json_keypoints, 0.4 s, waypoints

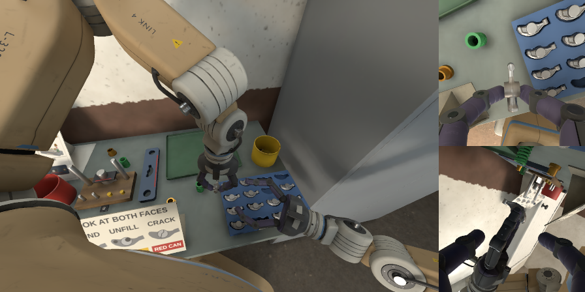R 292 49 953, 0 100 0, -93 0 -37, 60, tips 0 -39 146, 0 38 147. L 286 131 946, -2 5 -100, 31 -95 -5, 12, tips 0 15 145, 0 -14 146. Base. Head 25 47. Camera 96 33 1347, 62 29 -73, 42 -91 0
{"right": {"points": [291.9, -71.5, 953.5, 329.7, 48.4, 967.6, 255.1, 48.6, 938.3], "thumb": [0.0, -38.9, 146.4], "index": [0.0, 37.8, 146.9]}, "left": {"points": [288.2, 125.0, 1065.7, 291.1, 115.7, 945.0, 281.3, 146.1, 946.7], "thumb": [0.0, 14.7, 145.1], "index": [0.0, -13.9, 146.2]}, "base": [0.0, 0.0, 0.000], "head": [0.431, 0.820]}

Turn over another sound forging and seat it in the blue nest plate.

{"right": {"points": [289.3, -58.1, 953.3, 326.7, 61.7, 968.8, 252.8, 62.1, 938.5], "thumb": [0.0, -39.0, 146.4], "index": [0.0, 38.3, 147.0]}, "left": {"points": [290.4, 130.5, 1081.2, 289.9, 120.6, 961.2, 289.7, 140.8, 961.3], "thumb": [0.0, 5.8, 141.4], "index": [0.0, 0.6, 139.5]}, "base": [0.1, -0.1, 0.000], "head": [0.428, 0.819]}
